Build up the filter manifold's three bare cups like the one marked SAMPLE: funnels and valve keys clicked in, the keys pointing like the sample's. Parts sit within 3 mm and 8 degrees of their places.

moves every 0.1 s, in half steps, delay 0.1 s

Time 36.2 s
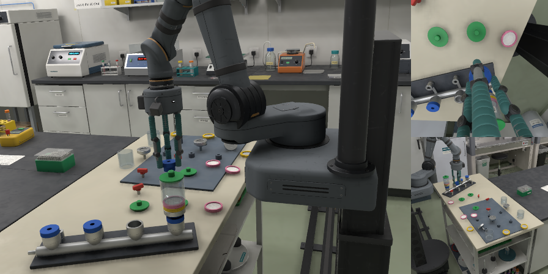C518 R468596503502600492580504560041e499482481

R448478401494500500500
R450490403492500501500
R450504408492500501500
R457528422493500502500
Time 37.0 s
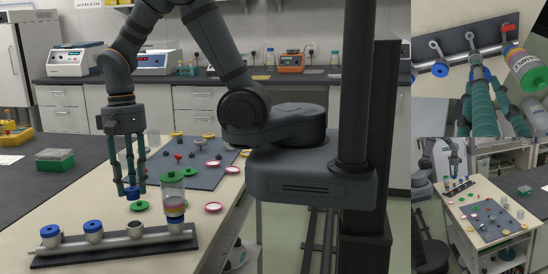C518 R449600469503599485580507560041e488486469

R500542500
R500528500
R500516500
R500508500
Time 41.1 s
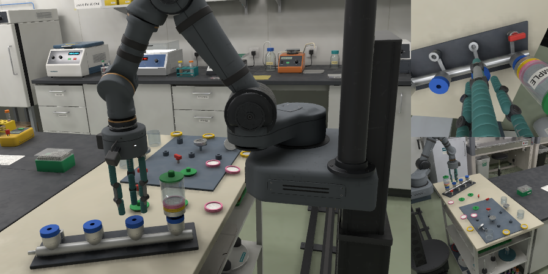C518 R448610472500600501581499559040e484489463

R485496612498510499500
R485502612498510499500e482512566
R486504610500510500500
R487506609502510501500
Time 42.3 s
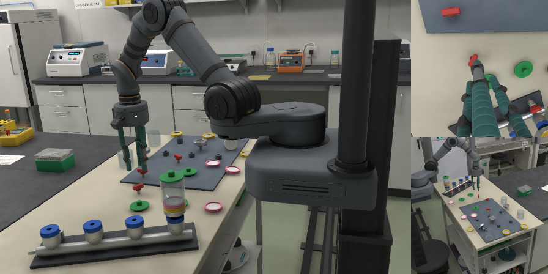C518 R440613544501600500592500539039e473500511

R486516604502508501500
R487520597502508501500
R488526577500508503500
R492530554500506503500
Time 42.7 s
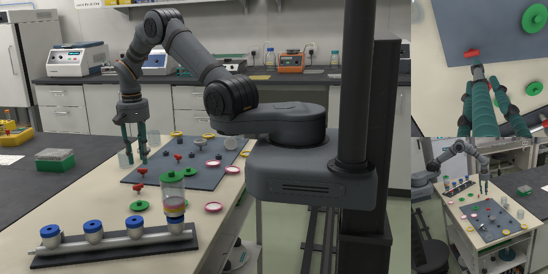C518 R437617567501600499595499533039e470511530

R496528529502504501500
R498520509
R497510500
hold
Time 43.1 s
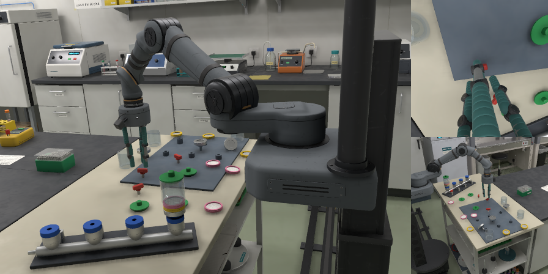C518 R437622571501600499595500531039e469515534

R500500500
hold
hold
R503508500
R503516503500498500500
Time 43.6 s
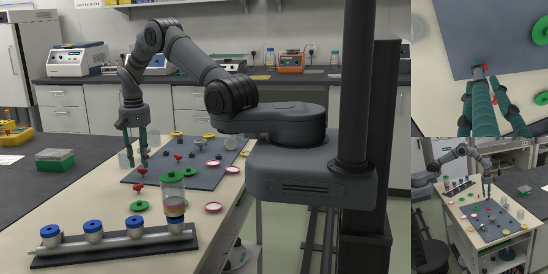C518 R437622571500600500595500531039e469515534

R502524501
R502524501
R500520500
R500512500
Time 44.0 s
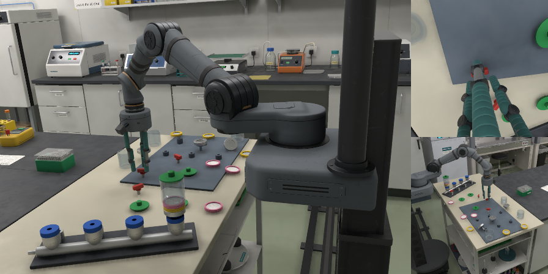C518 R437626571500600500595500532039e468518535

hold
R500502500
R500500500500500500471
R500500500
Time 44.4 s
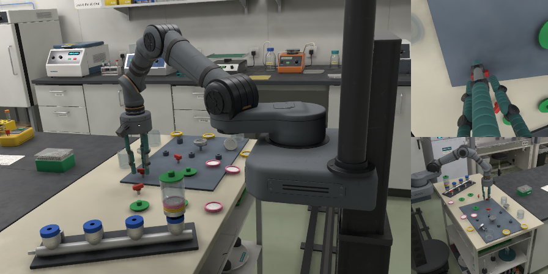C518 R437628571500600500595500532039e468519535

hold
hold
hold
hold
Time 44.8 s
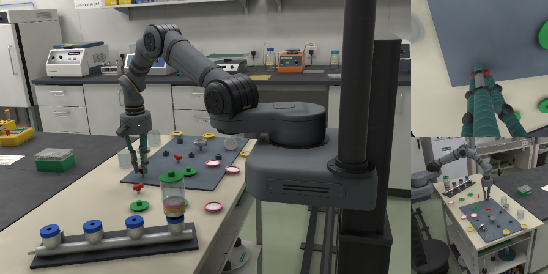C518 R437628571500600500595500532020e468519535

hold
hold
hold
hold
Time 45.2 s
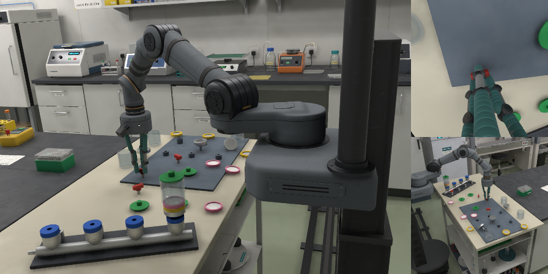C518 R437628571500600500595500532019e468519535

R500490500
R500478497
R498464490500498500500
R493458483500496500500
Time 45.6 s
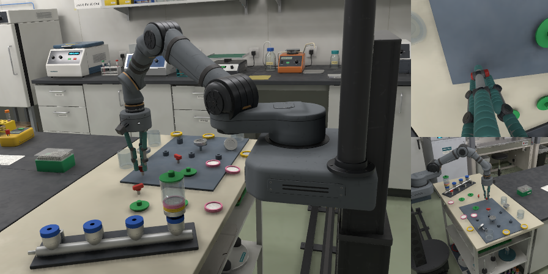C518 R437625571500600500595500532019e468517535

R490466478500496500500
R490482478
R496494486
hold
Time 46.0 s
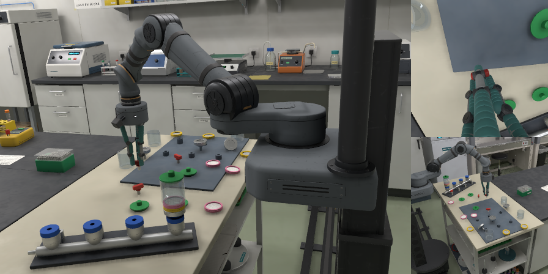C518 R435619566500600500594500534019e469512530

R500500500
hold
R498498499
R498488496500498500500
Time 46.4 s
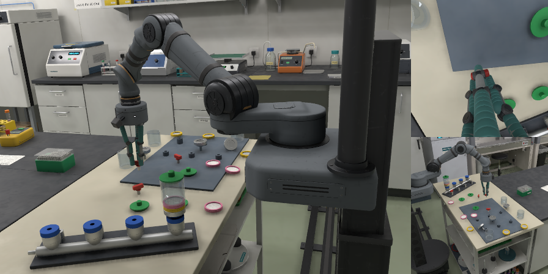C518 R435619566500600500594500534019e469512530

R495478485500496500500
R483472459500494500500
R471474430500494500500
R464478410501492498500
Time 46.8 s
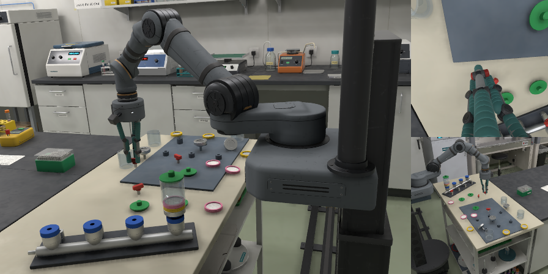C518 R433614560499600500593501537019e469509527

R461484402498492499500
R461488399498492499500
R461490399498490499500
R460490396500490500500
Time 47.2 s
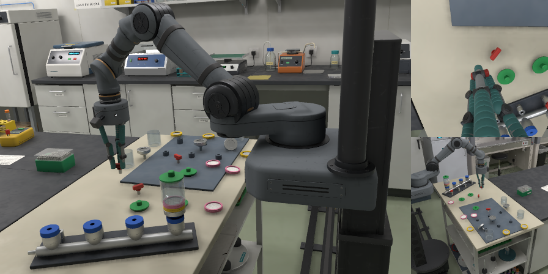C518 R423610536500600500590500543019e464505509

R461492399500492500500
R459494398499490502500
R459494398497490500500
R458494399497492500500
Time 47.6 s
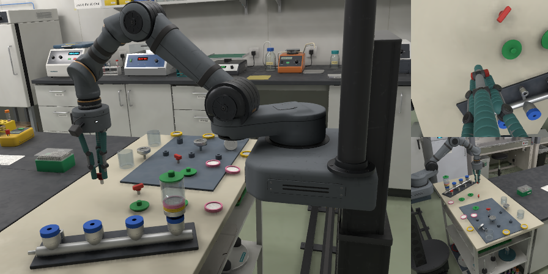C518 R415609517500600500587500549019e462504498

R459496401500492500500e483516435
R459498401500490500500
R461500399500490500500
R464502407499492502500
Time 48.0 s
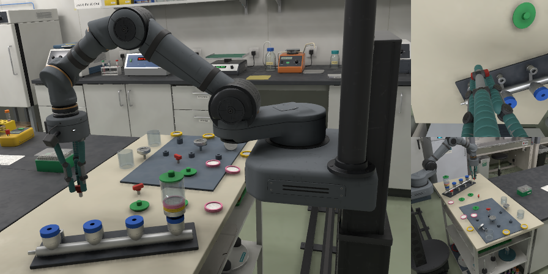C518 R406608496501600500584499555019e457507485

R467506416499492502500
R471510430499494502500
R476518442499494502500
R483526464
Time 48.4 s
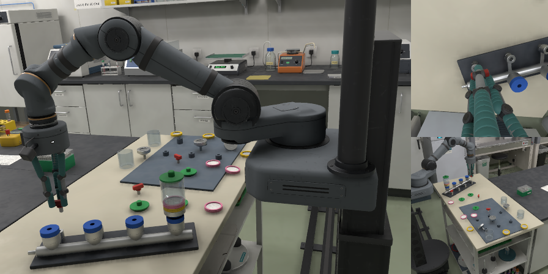C518 R399610479501600500581499559019e453512475

R492530482
R497524495
R500516500
R502506501500498500500
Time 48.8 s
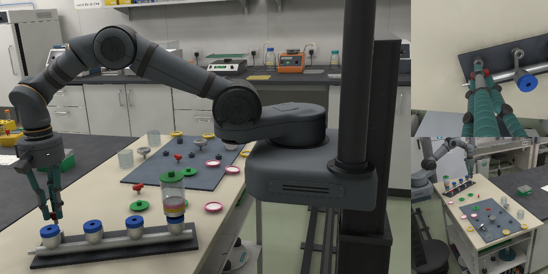C518 R397615475500600499580500560019e451516472

R500502500
R500500500502500501500
hold
hold
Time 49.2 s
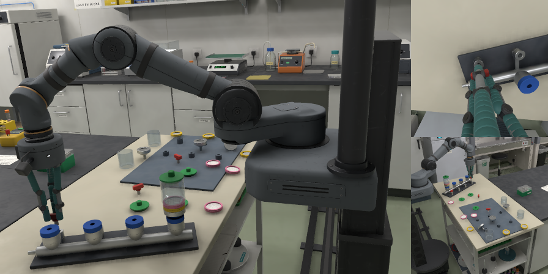C518 R397616475500600500580500560019e451516472

R500504500
R502512501
R502516501
R500518500
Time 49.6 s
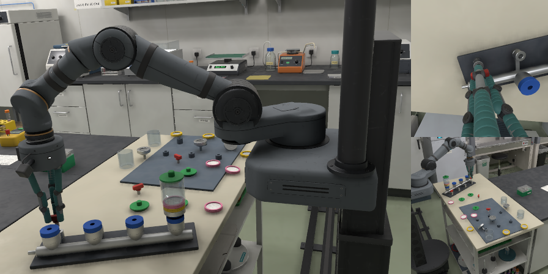C518 R398618475500600500580500560019e450516472

R500516500
R500512500
R500508500
R500506500
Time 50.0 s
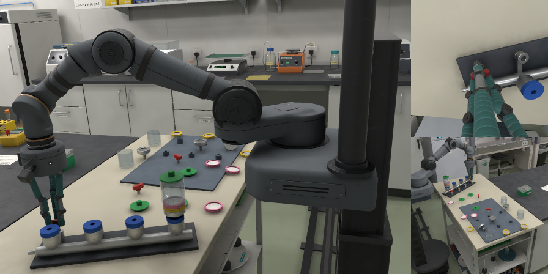C518 R398621475500600500580500560019e450518472

R500504500
hold
hold
R500508500
R500516500
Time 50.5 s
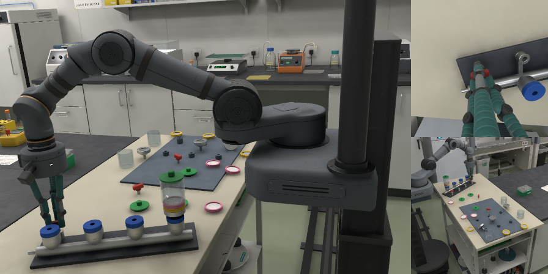C518 R398621475500600500580500560019e449519472

R500516500
R500512500
R500508500
hold
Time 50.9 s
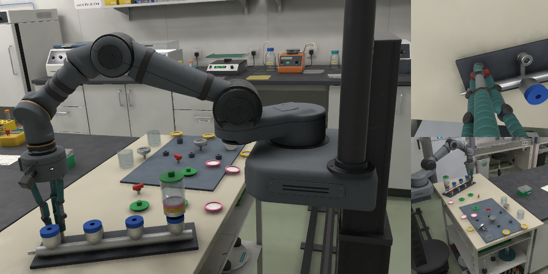C518 R398624475500600500580500560019e449520471

hold
R500502500
R500496500
hold
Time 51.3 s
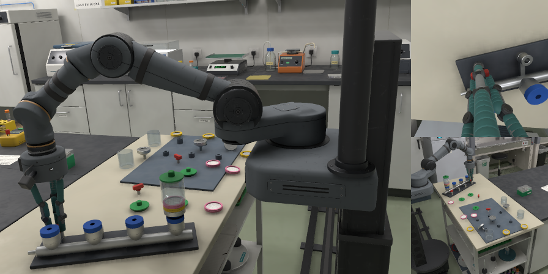C518 R398624475500600500580500560019e449520471

hold
R500498500500500500514
R500500500500500500509
hold
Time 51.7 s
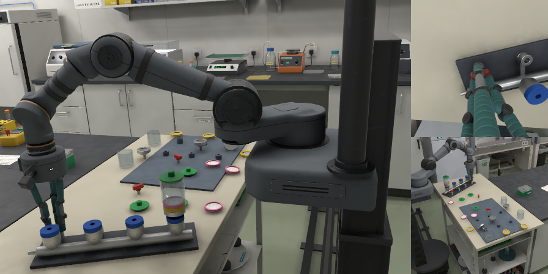C518 R398624475500600501580500560023e449520471

hold
hold
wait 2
R500486500
R502470504500500500512
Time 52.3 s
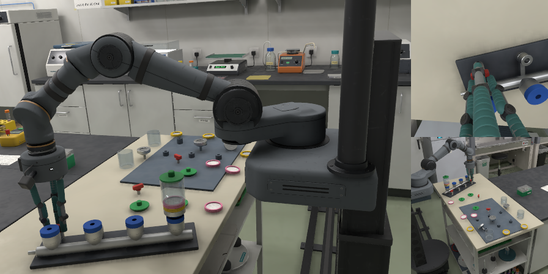C518 R398624475500600500580500560028e449520471

R510462519500504500500
R521462540498510499500
R534470567498516499500
R546480590500520500500
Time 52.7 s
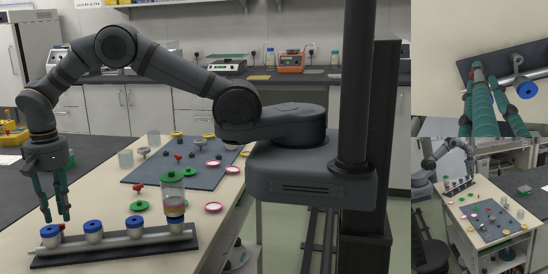C518 R400617479500600500582500557039e452514474

R552490599500522500500
R553494600501522498500
R551496600500520497500
R551498600500520497500
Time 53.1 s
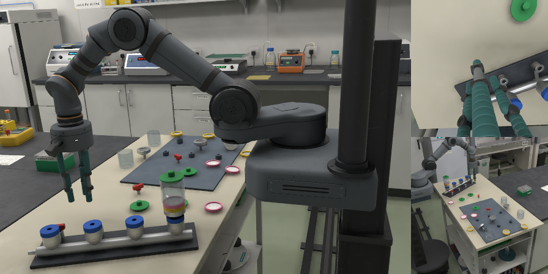C518 R410614499499600500590501544040e458507485

R552498601501522498500
R553498600501522498500
R552500599500520500500
R552502601500520500500
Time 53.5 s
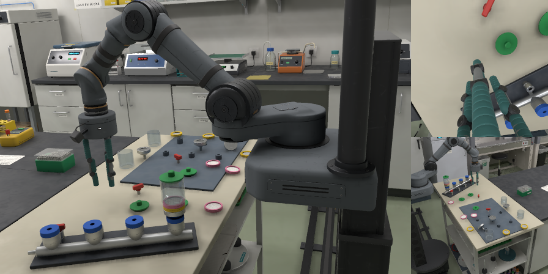C518 R422613520500600500596500529040e464504498

R551500600501520498500
R552500599501520498500e525506556
R552502599501522498500e525510556
R552502599500522500500
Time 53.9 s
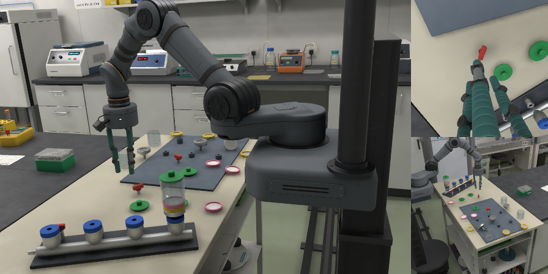C518 R433613542500600500599500515040e470503512

R552502599500520500500
R551504600500520500500
R551504600501520498500
R551504600501520498500
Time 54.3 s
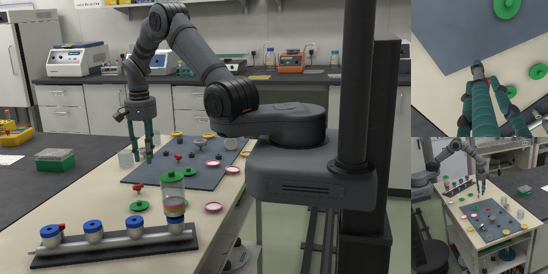C518 R445614563500600499600500499040e475506526

R552506601502522501500
R552508599502522501500
R550510594500520500500
R544514586501518498500
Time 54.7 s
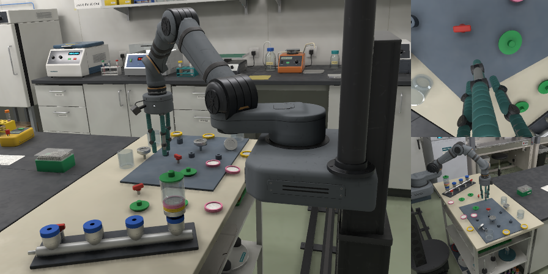C518 R456615585500600500598500483040e482510541

R536520571503516500500
R525524551502512501500
R513524527
R505520510502502501500
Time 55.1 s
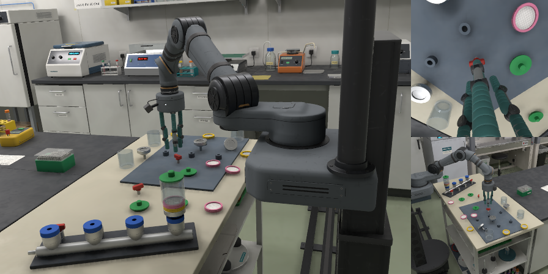C518 R465619600500600499596500471040e486517553

R500510500
R500502500
hold
hold
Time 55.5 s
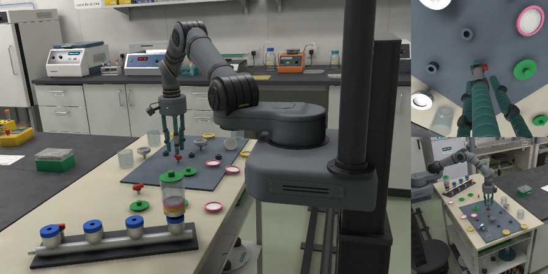C518 R465622601500600500595500470040e486518554

hold
hold
R500508497
R501518496
R503524497
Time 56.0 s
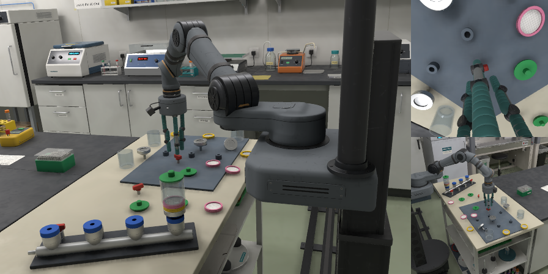C518 R465622601500600500596500470040e486519554

R501526498
R500520500
R500512500
R500506500
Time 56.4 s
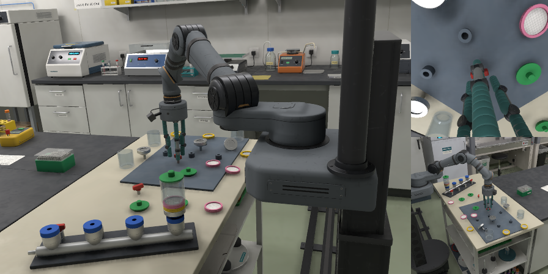C518 R465627601500600500596500470040e486521555

hold
hold
R500500500500500500470
hold
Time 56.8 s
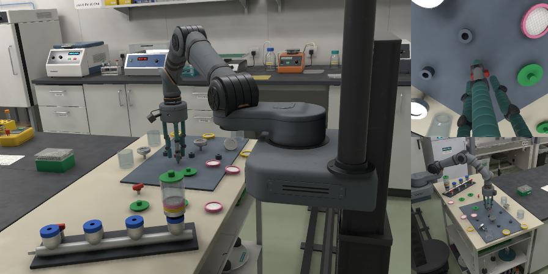C518 R465628601500600500596500470040e486522555

hold
hold
hold
hold
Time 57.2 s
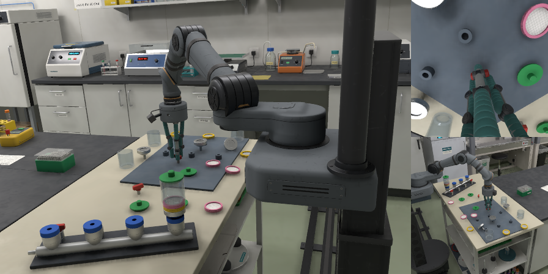C518 R465628601500600500596500470021e486522555

hold
hold
hold
hold
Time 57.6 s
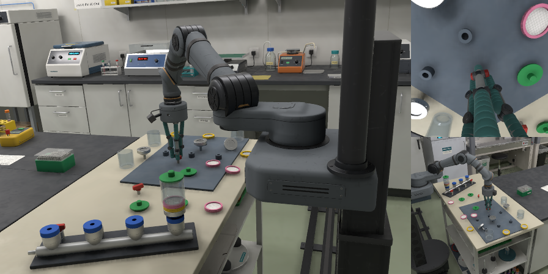C518 R465628601500600500596500470019e486522555

R500488500
R498476499
R496464489500498500500
R493460481498494499500
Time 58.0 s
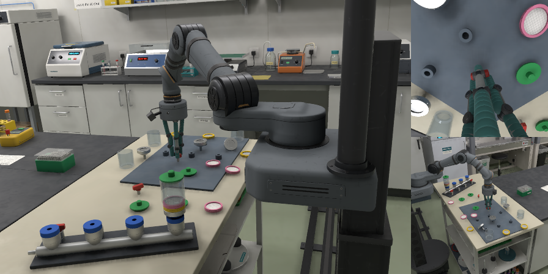C518 R465626600499600500596501470019e486520555

R493470475498492499500
R493484478
R496494486500498500500
hold
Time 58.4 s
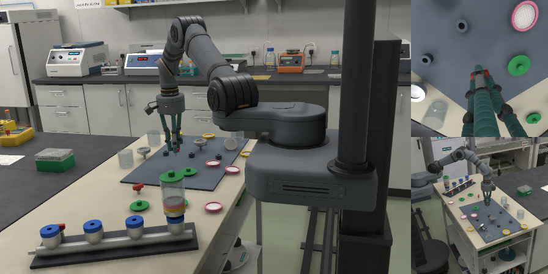C518 R464619596500600500597500474019e485515550

hold
hold
hold
R497488495500496500500
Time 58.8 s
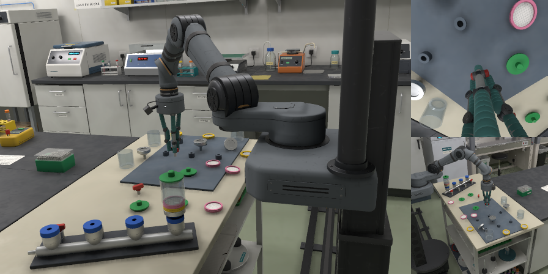C518 R464619595500600500597500475019e485514550

R493478483500492500500
R484474454500488500500
R477474426498484499500
R468478406500480497500
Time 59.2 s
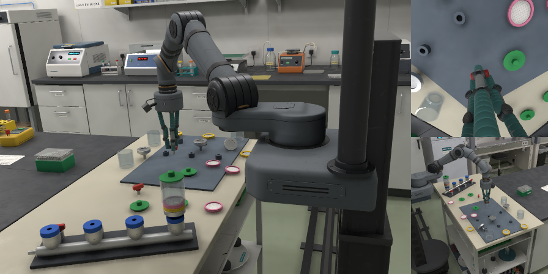C518 R462616591499600500598501480019e485511546

R465484397500480497500
R465490395498478499500
R466490396498478499500
R466492396498478499500
